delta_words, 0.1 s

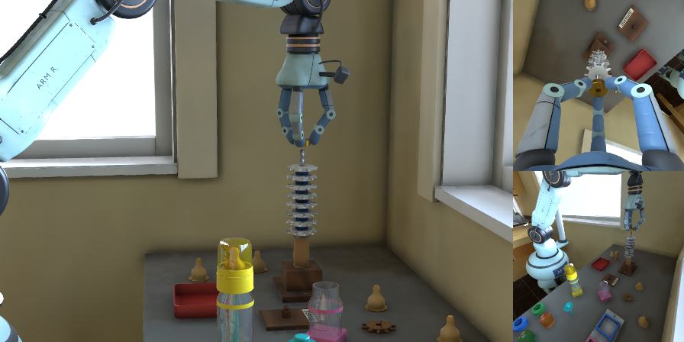R 82 191 1418, 0 100 0, -97 0 -24, 24, tips 0 -19 147, 17 10 147, -18 10 146. Camera 1261, 0 18 98, 100 0 0

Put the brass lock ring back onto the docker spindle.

R down 6 close 15t500508497i490494495m510495495
